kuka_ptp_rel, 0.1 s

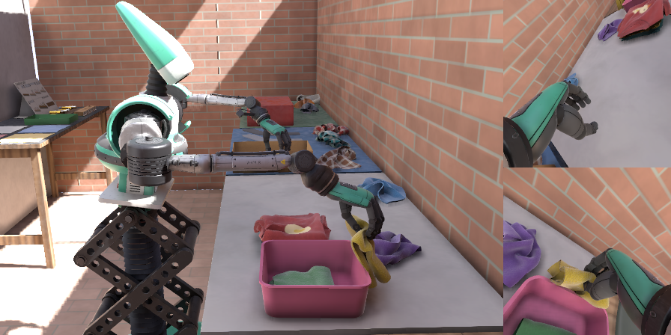R joints 91 81 -85 90 71 -40 23, 600 -485 151, 22 -3 -98, 97 -10 22, 7, tips 8 41 122, 20 61 126, 3 64 128, -13 57 123, -27 54 109. L joints 94 99 -90 119 110 -45 -31, 439 326 140, 10 -10 -99, -73 67 -14, 40, tips 15 -19 124, 21 -75 125, 4 -74 125, -13 -74 122, -28 -77 109. Torso joints 224. Base. Camera 348 -1544 600, 0 96 -27, 100 0 -2

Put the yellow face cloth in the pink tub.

R: PTP_REL {A1 -0.65, A2 1.89, A3 -0.13, A4 2.15, A5 -0.92, A6 1.07, A7 1.09}
R: GRIP(0.0)
